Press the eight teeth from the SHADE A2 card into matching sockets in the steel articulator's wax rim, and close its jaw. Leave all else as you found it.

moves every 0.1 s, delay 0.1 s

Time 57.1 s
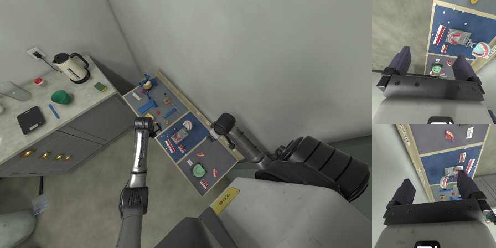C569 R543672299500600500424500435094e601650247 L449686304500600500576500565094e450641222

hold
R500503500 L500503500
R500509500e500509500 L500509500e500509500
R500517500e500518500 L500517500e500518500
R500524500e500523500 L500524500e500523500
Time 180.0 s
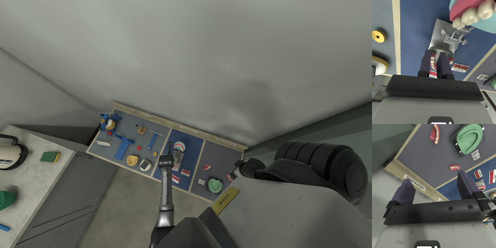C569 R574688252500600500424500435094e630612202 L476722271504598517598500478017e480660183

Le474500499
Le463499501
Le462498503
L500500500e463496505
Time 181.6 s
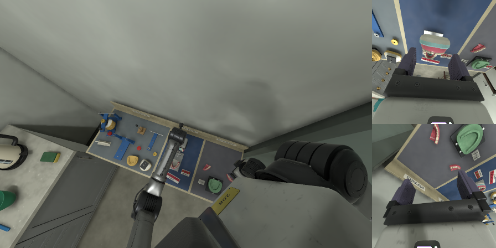C569 R574688252500600500424500435094e630612201 L490700289497600492595500468076e462650216

L500506500
hold
hold
hold
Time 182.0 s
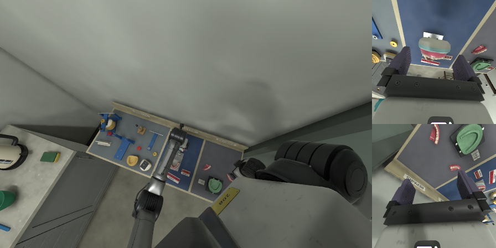C569 R574688252500600500424500435094e630612202 L490702289497600492594500467094e463650217

L500503500
L500507500
L500512499
L500517499
L499520498
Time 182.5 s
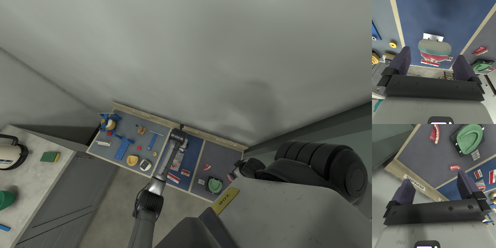C569 R574688253500600500424500435094e630612202 L490705289497600492595500467094e463650217

L499519498
L499514499
L500509500
hold
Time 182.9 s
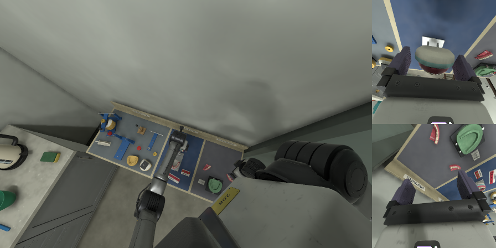C569 R574688252500600500424500435094e630612202 L490712288497600492595500467094e464650217

hold
hold
L500500500500500500482
hold
hold
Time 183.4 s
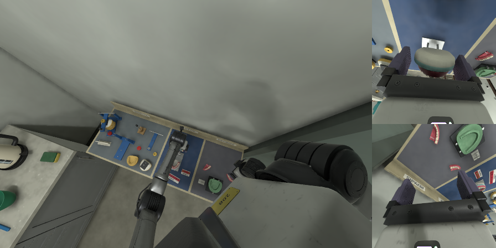C569 R574688252500600500424500435094e630612202 L490713288497600492595500467094e465650217

hold
hold
L499500500500500500496
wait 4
L499499499501500500500
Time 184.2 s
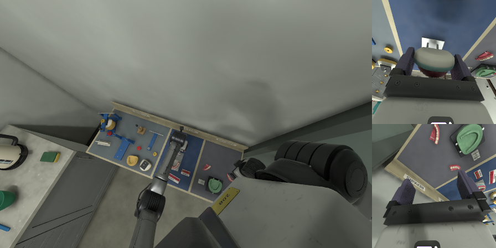C569 R574688252500600500424500435094e630612202 L490713288497600492595500467078e465650217

L499498497502500499500
L498497495503500499500
L497496493504500499500
L496496489506500498500
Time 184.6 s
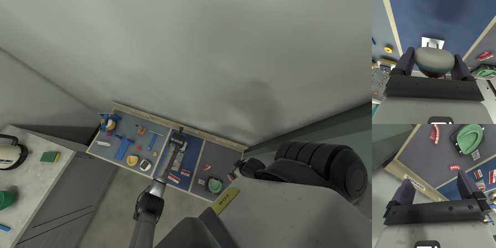C569 R574688253500600500424500435094e630612201 L489712287498600495595500467078e463651214

L495496486508500497500
L494497484509500497500
L493499482509500497500
L493502481510500496500
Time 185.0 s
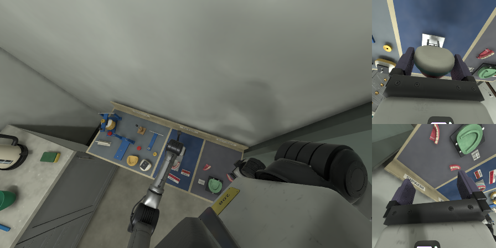C569 R574688253500600500424500435094e630612202 L487710282502600508595501467078e459654204

L493504480510500496500
L493507480510500496500
L493509482510500496500
L494512484510500496500
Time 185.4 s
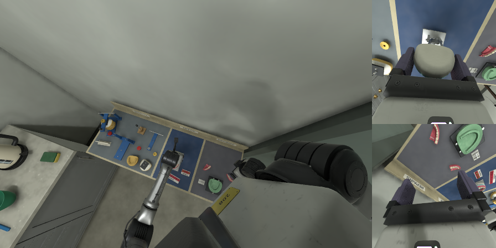C569 R574688252500600500424500435094e630612202 L485711274508597523595500468078e453656189

L494514485510500497500
L495516486510500497500
L496517489510500497500
L497516492510500496500
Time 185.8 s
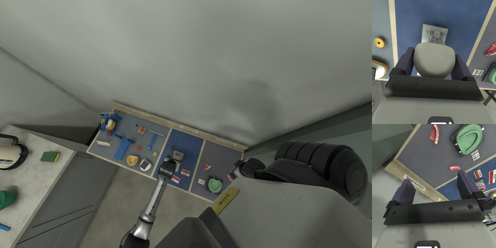C569 R574688252500600500424500435094e630612202 L482716267512592537595500468078e451656176

L498515494509500497500
L498513496508501497500
L499511498506501498500
L499508499505500498500
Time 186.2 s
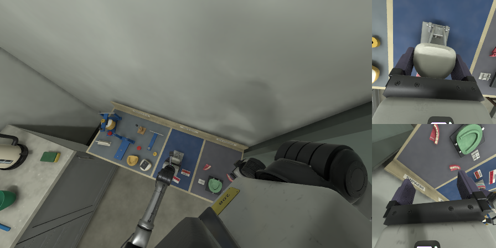C569 R574688252500600500424500435094e630612202 L481722265516586548595500467078e450656169

L500506500504500499500
L500504500502500499500
L500503501501500499500
L500503501501500499500
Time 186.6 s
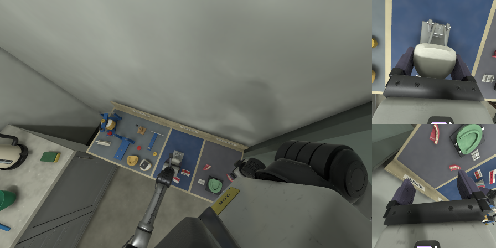C569 R574688252500600500424500435094e630612202 L481724264518583552595500468078e450656167

L500502501
L500501501501500500500
L500501501
L500502501
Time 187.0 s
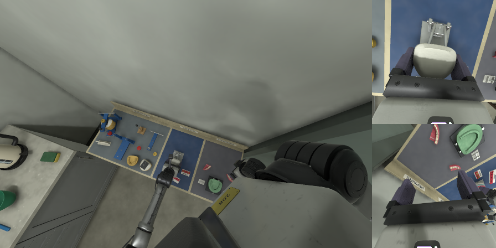C569 R574688252500600500424500435094e630612202 L481725264518582554595500467078e450656167

L500501501501500500500
L500501501
hold
L500501501
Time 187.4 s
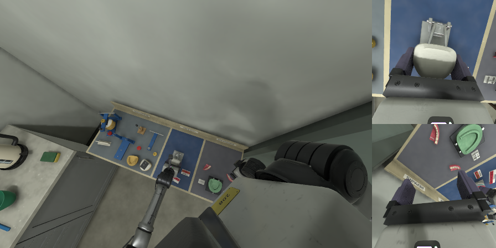C569 R574688252500600500424500435094e630612202 L481726264519582555595500467078e450656167

L500501501500500500500
hold
hold
L500500501500500500516
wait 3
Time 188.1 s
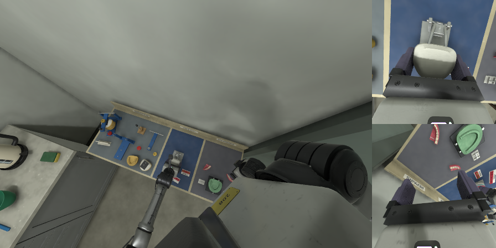C569 R574688252500600500424500435094e630612202 L481726264519582555595500467078e450656167

hold
hold
L500499498
L499495496
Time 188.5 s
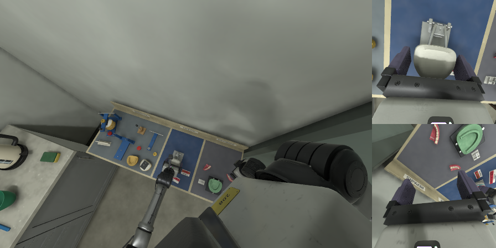C569 R574688252500600500424500435094e630612202 L481726264519582555595500467094e450656167

L497488492
L495479486
L494473483498500501500
L494469483496500502500
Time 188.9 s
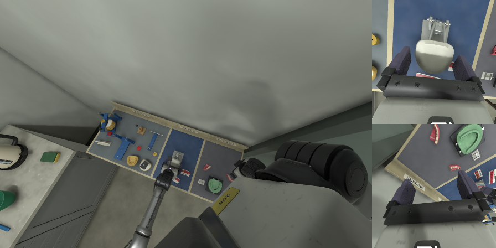C569 R574688253500600500424500435094e630612201 L480721261519582555595500468094e448655162

L495467485493500502500
L496466488490500503500
L496469491488500504500e488497506
L498473494488500504500
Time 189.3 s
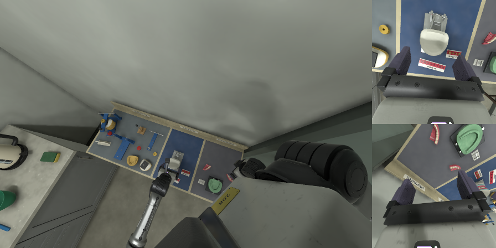C569 R574688252500600500424500435094e630612202 L478707254516587546595500468094e444652157

L498479495491500503500
L500486497494500502500
L500493498496500501500
hold
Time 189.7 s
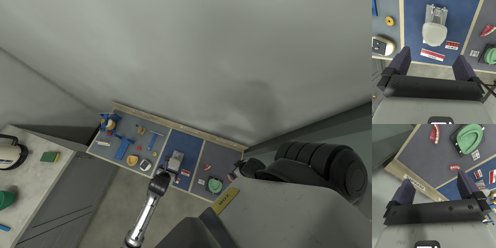C569 R574688252500600500424500435094e630612201 L477698252512593534595500468094e441652160

hold
hold
hold
hold
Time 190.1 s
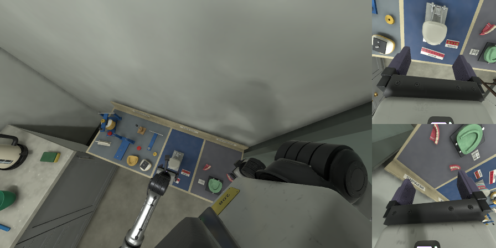C569 R574688252500600500424500435094e630612202 L477697252511594533595500468094e441652161

hold
hold
hold
hold
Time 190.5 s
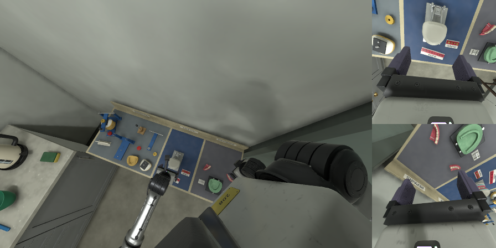C569 R574688252500600500424500435094e630612202 L477697252511594533595500468094e441652161

hold
hold
hold
hold
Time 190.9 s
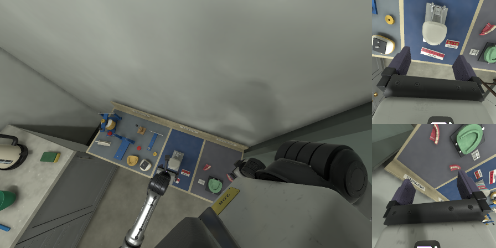C569 R574688252500600500424500435094e630612202 L477697252511594533595500468094e441652161

done
